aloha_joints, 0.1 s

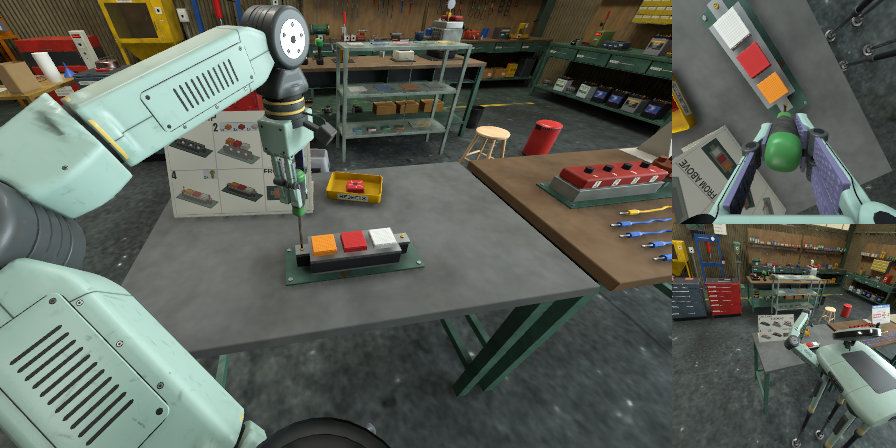R joints -59 117 69 96 60 104 75, 678 19 218, 1 -1 -100, -85 52 -2, 28. Torso joints 617. Base. Head -7 40. Camera 241 -10 496, 76 -9 -64, -11 -99 0
[-1.025, 2.049, 1.210, 1.680, 1.039, 1.816, 1.304, 0.24, 0.617, 0.000, 0.000, 0.000, -0.115, 0.700]

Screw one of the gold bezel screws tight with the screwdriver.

[-1.027, 2.059, 1.215, 1.683, 1.044, 1.809, 0.771, 0.22, 0.616, 0.000, 0.000, 0.000, -0.114, 0.700]
